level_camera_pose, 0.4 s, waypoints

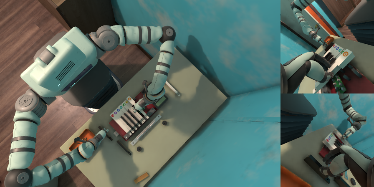R -199 1156 -87, 4 100 4, 73 -5 68, 15, tips 13 25 105, 19 53 106, 6 53 105. L 2 1124 65, -10 99 -10, 70 14 70, 8, tips 12 -29 104, 19 -50 105, 5 -50 105. Base. Camera 1208, 1 99 13, 100 -1 0
R450789228504600504573495568015t500500500i500500500m500500500 L500781266490599490570514570008t500500500i500500500m500500500 B500500500

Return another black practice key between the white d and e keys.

R451789228504600504573495568015 L501781267490599490570514570000t501486495i499507497m500507496
